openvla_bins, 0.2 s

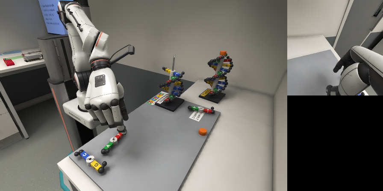R -68 94 513, 28 83 48, 2 50 -87, 29, tips 21 32 176, 22 101 178, 9 62 105, -14 57 94, -30 55 85. Base. Camera 1373, -1 -88 -48

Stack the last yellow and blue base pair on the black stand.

96 152 123 129 164 151 54 128 128 128 128 128 128 128 128 128 128 128 128 128 128 128 128 128 128
